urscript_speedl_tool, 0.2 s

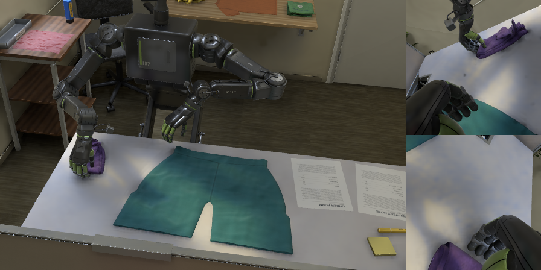R -403 1267 1448, 7 97 22, -25 23 -94, 34, tips 15 23 124, 21 71 125, 4 71 126, -12 73 122, -27 74 109. L -66 1142 1527, 0 100 -1, 91 0 42, 49, tips 15 -15 124, 21 -79 125, 4 -79 125, -12 -79 122, -27 -81 110. Base. Camera 2027, 2 60 80, 100 -4 0

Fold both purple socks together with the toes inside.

speedl(in_tool([0.000, 0.000, 0.000, 0.00, 0.00, 0.00]), a=5) # right
rq_move(185) # right
set_thumb([0.001, 0.030, -0.003]) # right
set_index([0.001, -0.028, -0.001]) # right
set_middle([0.000, -0.030, -0.001]) # right
set_ring([0.000, -0.025, 0.000]) # right
set_little([0.000, -0.024, 0.000]) # right
speedl(in_tool([0.000, 0.000, 0.000, 0.00, 0.00, 0.00]), a=5) # left
rq_move(124) # left
set_thumb([0.000, 0.000, 0.000]) # left
set_index([0.000, 0.000, 0.000]) # left
set_middle([0.000, 0.000, 0.000]) # left
set_ring([0.000, 0.000, 0.000]) # left
set_little([0.000, 0.000, 0.000]) # left
set_base([0.000, 0.000, 0.00])
